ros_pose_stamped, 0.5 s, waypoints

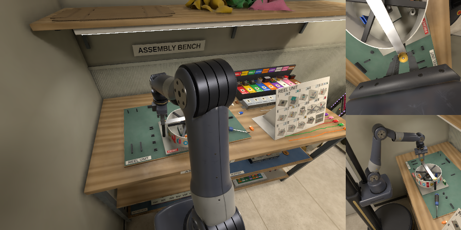R 524 60 160, 0 -1 -100, -99 15 0, 25. Base. Camera 21 134 688, 69 -18 -70, -25 -97 0
pose: {position: {x: 0.5242, y: 0.0602, z: 0.1602}, orientation: {x: 0.652, y: -0.758, z: 0.002, w: 0.002}}
gripper: {position: 0.0253}
base: {forward: 0.0000, left: 0.0000, turn_left: 0.000}

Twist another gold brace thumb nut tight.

pose: {position: {x: 0.5233, y: 0.0600, z: 0.1615}, orientation: {x: 0.648, y: -0.762, z: 0.002, w: 0.003}}
gripper: {position: 0.0362}
base: {forward: -0.0001, left: 0.0000, turn_left: 0.000}
